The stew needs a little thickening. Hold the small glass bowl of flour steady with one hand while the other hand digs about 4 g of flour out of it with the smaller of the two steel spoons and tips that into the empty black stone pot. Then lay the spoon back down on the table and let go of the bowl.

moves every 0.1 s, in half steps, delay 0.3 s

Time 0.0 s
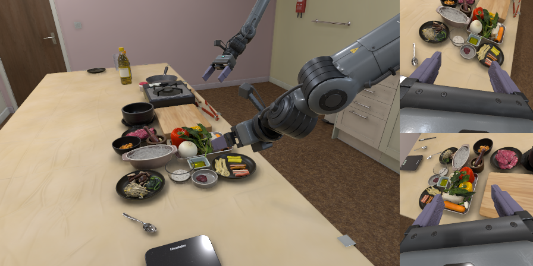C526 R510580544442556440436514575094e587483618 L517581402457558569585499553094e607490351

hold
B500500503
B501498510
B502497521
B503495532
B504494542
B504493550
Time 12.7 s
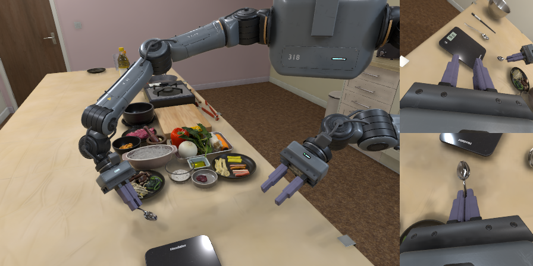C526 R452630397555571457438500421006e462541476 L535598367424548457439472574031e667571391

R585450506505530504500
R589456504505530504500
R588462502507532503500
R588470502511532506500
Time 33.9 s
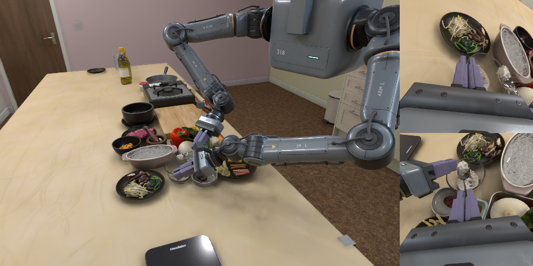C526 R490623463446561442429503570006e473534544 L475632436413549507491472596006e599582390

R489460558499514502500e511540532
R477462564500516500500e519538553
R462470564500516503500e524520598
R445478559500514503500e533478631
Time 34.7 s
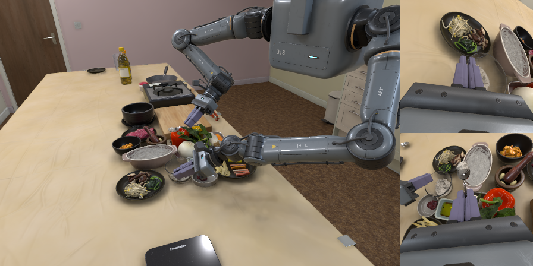C526 R482609488435561454444503583006e480543574 L475632436413549507491472596006e599582390

R431500548501512498500
R425502555501514498500
R428500561501514498500
R435500566501514498500
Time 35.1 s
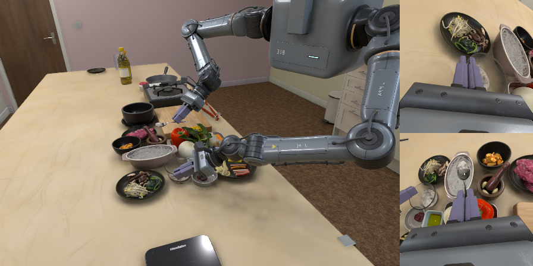C526 R469608496432561459451504587006e489535595 L475632436413549507491472596006e599581390

R444500570501516498500
R450500575501516498500
R456500580501516498500
R464498584500516500500
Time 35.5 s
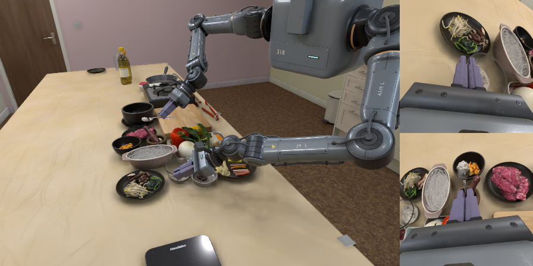C526 R453608510429562468461504592006e497530605 L475632436413549507491472596006e599581390

R470500586500516500500
R473500586500516500500e551492533
R472502583501516498500
R469506580501514498500
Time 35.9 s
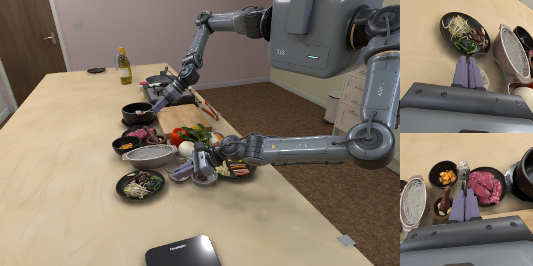C526 R444608528426563477473504596006e507526613 L475632436413549507491472596006e599581390

R466510578500512500500
R466512575500512500500
R465514572500510500500
R465516569500508500500e516500505
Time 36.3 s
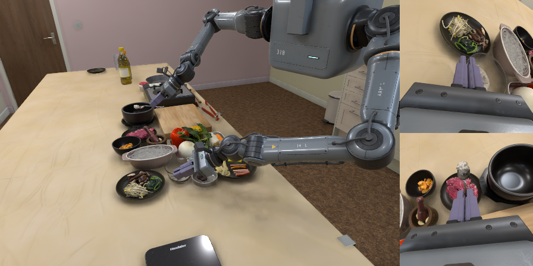C526 R438609546424564485484504599006e516525619 L475632436413549507491472596006e599582390

R466518565500508500500e510504503
R471514556500508500500
R476510542500506500500
R486508527502504501500
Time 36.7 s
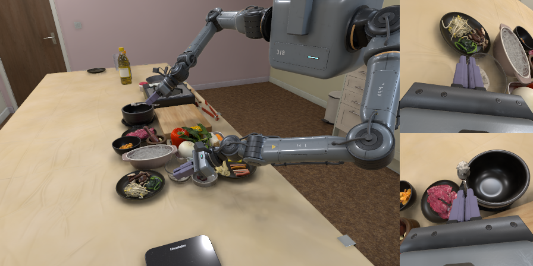C526 R430613562424564491491504600006e520524622 L475632436413549507491472596006e599582390

hold
R500500500
hold
hold
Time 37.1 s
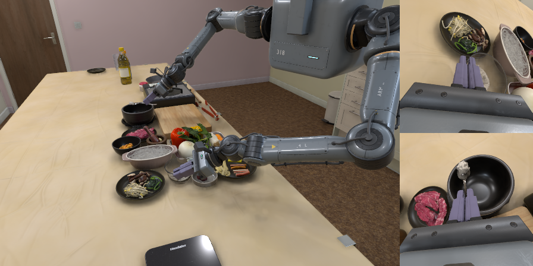C526 R426615570423564494495503600006e520524622 L475632436413549507491472596006e599582390

hold
R498500499476516498500
R498500499450534496500
R500500500434546493500
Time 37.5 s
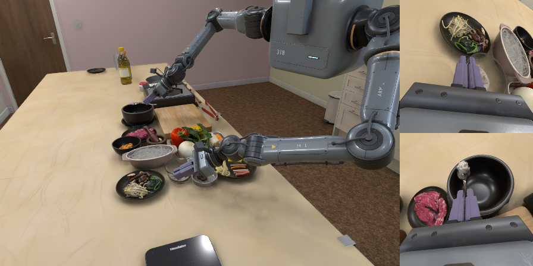C526 R426615570423563494495503600006e520524622 L475632436413549507491472596006e599582390

R500500500424552493500e516512505
R500498500418558493500
R500498497417560492500
R500500497417560492500
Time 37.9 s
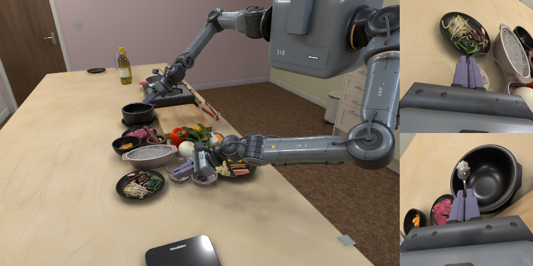C526 R426615570423563490522541589006e521524622 L475632436413549507491472596006e599582390

R498498499414560493500e496496499
R500498500414560493500
R498498499415558494500e488490496
R498498499420556495500
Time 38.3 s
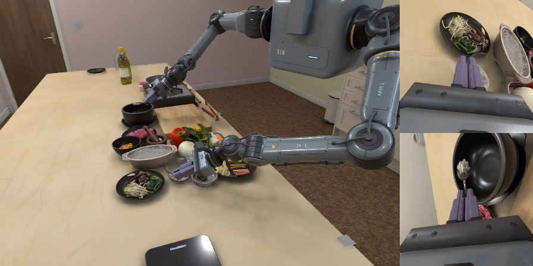C526 R426615569421559486554579530006e524526623 L475632436413549507491472596006e599582390

R500500500428550494500e485494496
R498498499441540494500
R500500500457530496500
R499498502476518498500
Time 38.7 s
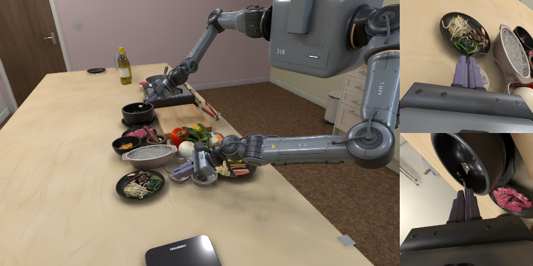C526 R426614569417554486554572456006e522525622 L475632436413549507491472596006e599581391

R500500500
hold
R500500500500500500500
hold
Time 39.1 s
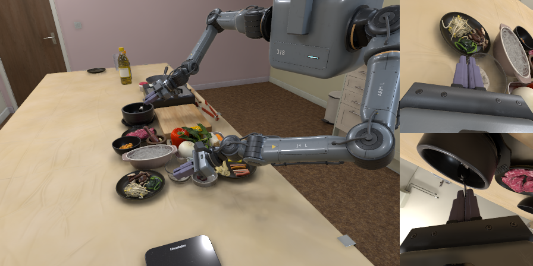C526 R426614569416552487545555429006e521525622 L475632436413549507491472596006e599582390

hold
R502492494520486501500
R506484487541470500500
R511478480558458501500
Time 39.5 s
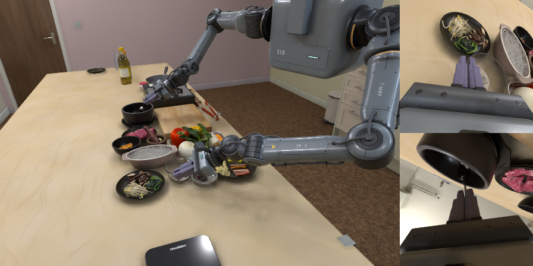C526 R426614569416552487545554429006e521525622 L475632436413549507491472596006e599582390

R512474476570448502500
R512472472574444500500
R516472464574440500500
R519476457572438499500
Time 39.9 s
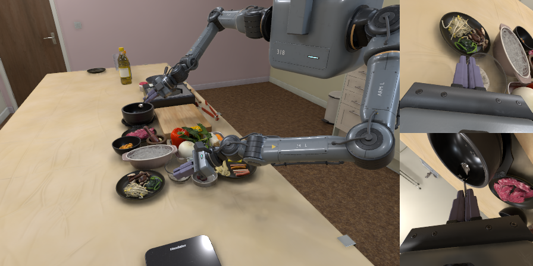C526 R427610566419557485558573465006e522523623 L475632436413549507491472596006e599582390

R522480446568436498500
R525484433564434497500
R528488423561432497500
R531492417557432497500
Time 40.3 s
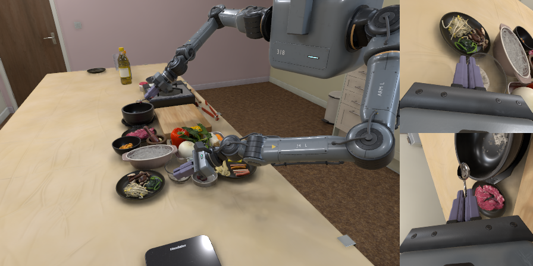C526 R431605558427566484558573536006e523520623 L475632436413549507491472596006e599582390

R530494414551434497500
R532492415545438495500
R537492419541440494500
R544492420536444493500
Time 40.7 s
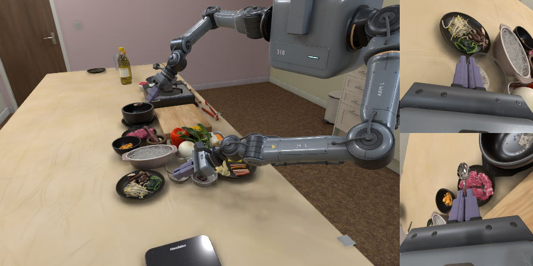C526 R438602540438576480526544586006e515521619 L475632436413549506491472596006e599582390

R550492422532448492500
R557492423526452490500
R563490425521458486500e438502433
R570488428518468484500
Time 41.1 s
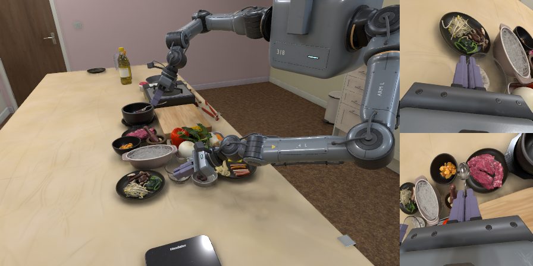C526 R446601522450584479485516598006e501525609 L475632436413549506491472596006e599582390

R575488429516474480500
R581490431513478477500e446482411
R581490431513482477500e451460404 Le501500498
R573494431515484478500e456450395
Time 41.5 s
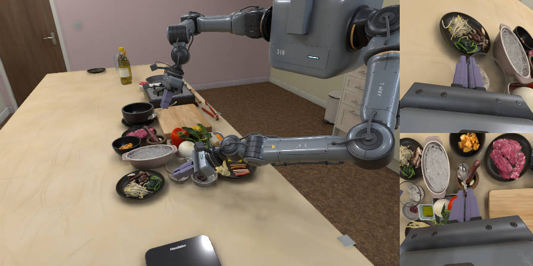C526 R461598506466592480458504591006e488526594 L475632436413549506491472596006e599582390

R563502428515484478500e465448387
R550512428513486480500e474454395
R539520432511488483500e486460396
R530526434510488485500e493462403
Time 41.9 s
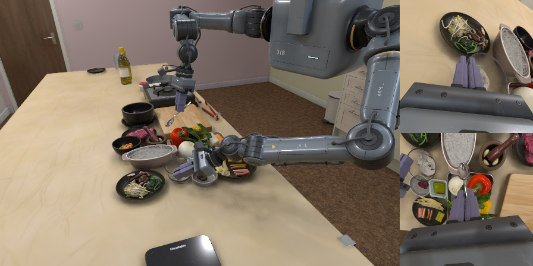C526 R478597491484598487446503584006e477519573 L475632436413549506491472596006e599582390

R520528437510490485500e501468403
R513530439510490488500e503490410
R509532441509492489500e506510413
R509534443510492488500
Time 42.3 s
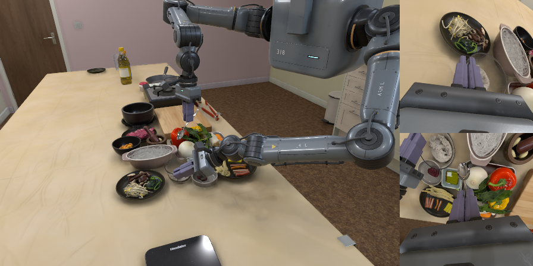C526 R486602476498600495438503579006e473510549 L475632436413549506491472596006e599581390

R507532444509492489500
R506528451507494491500
R507522462505494494500
R503512480502496497500
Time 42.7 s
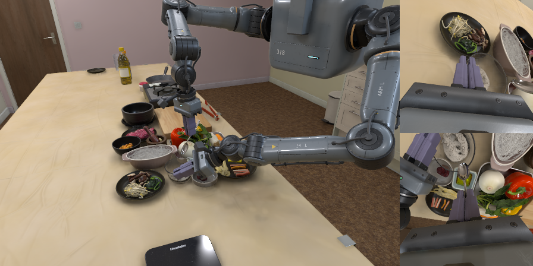C526 R488609463508600503434503575006e475510530 L475632436413549506491472596006e599582390

hold
hold
hold
R498516499501502498500
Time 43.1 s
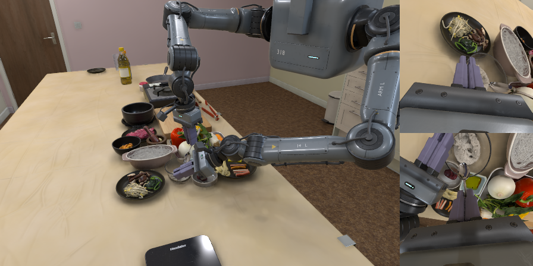C526 R489613456512599507431503572006e477514518 L475632436413549507491472596006e599582390

R498534499502504497500
R498542499502504497500
R497540500501504498500
R499536502496504502500
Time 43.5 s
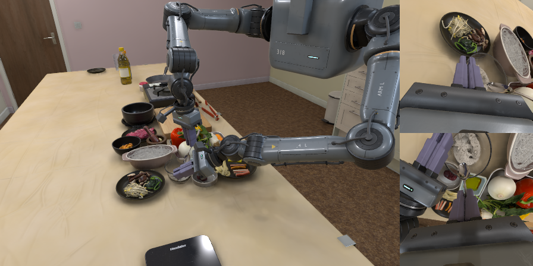C526 R489615456512599508432503573006e477514518 L475632436413549507491472596006e599582390

R502530501492502507500
R501522498486500514500
R500516497480500522500
R498514496477500522500
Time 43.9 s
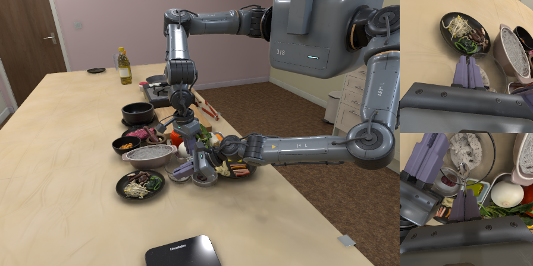C526 R489624456513599506434504575006e477520516 L475632436413549507491472596006e599582390

R494512495478500521500
R489510494479500519500
R487508494485500516500e496502517
R484508498488500511500e494500513
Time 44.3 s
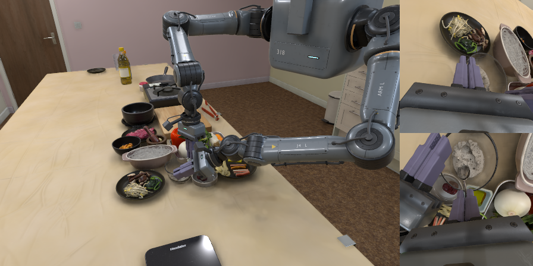C526 R489627455498600492433505574006e475522523 L475632436413549507491472596005e599582390

R484504498490500510500
R486502499493500509500
R487504500494500508500
R490502500490500510500
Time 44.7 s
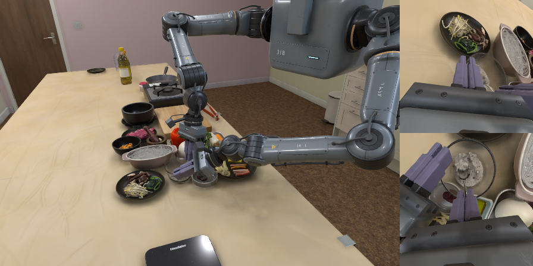C526 R486629454487597481433506574006e474523527 L475632436413549507491472596005e599582390

R493500502487500513500
R499500504485498516500
R505498504479498519500
R511496509477500522500
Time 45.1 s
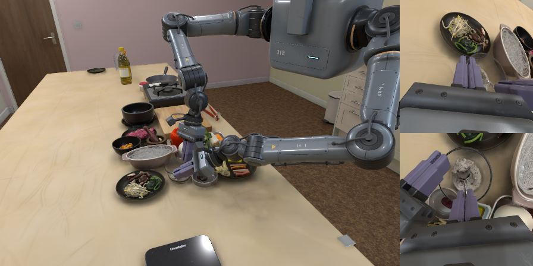C526 R483630454480594474433506574006e473524530 L475632436413549507491472596005e599582390

R516494512474500526500
R519492515473500524500
R519490518473500524500
R517486517477500522500
